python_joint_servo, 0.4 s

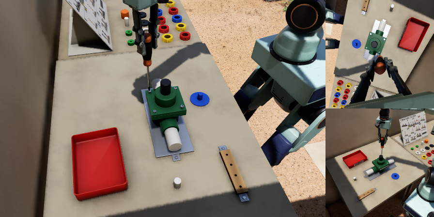R joints 62 44 83 93 -44 83 -90, 506 -86 279, 0 1 -100, 91 41 0, 32. Torso joints 347. Base. Camera 726 516 717, -27 -62 -74, -92 40 1
arm.servo_j([1.091, 0.775, 1.450, 1.617, -0.768, 1.453, -1.566])
arm.gripper.move(0.032)
torso.move(0.347)
base.move(0.000, 0.000, 0.000)

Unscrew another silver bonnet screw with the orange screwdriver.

arm.servo_j([0.989, 0.643, 1.245, 1.580, -0.612, 1.365, -0.770])
arm.gripper.move(0.024)
